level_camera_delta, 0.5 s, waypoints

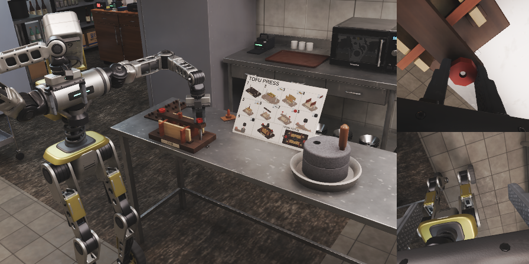R -482 501 1260, 0 100 0, -68 0 -73, 110. L -41 773 1673, 0 100 0, 100 0 -3, 31. Base. Camera 1760, -3 45 89, 100 6 0

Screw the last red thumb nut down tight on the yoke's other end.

R500500500 L500499500500628500494 B500500500
